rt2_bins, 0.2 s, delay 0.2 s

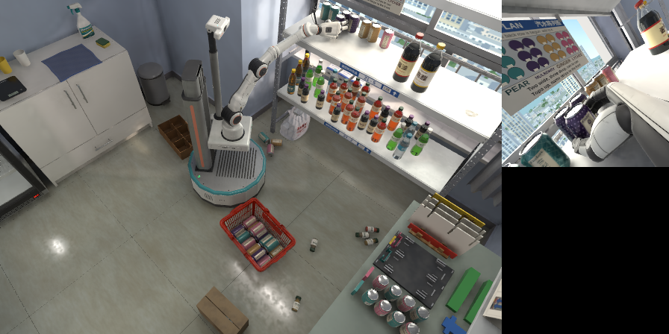R 740 596 1144, 43 86 -27, 90 -41 14, 59, tips 21 27 176, 34 108 178, 9 105 178, -14 61 79, -31 59 72. Base. Camera 323 -1547 2333, -5 59 -81, 100 9 1

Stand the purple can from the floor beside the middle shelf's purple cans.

0 128 128 128 128 128 128 145 126 110 131 129 138 129 128 137 130 128 128 128 128 128 128 128 128 128
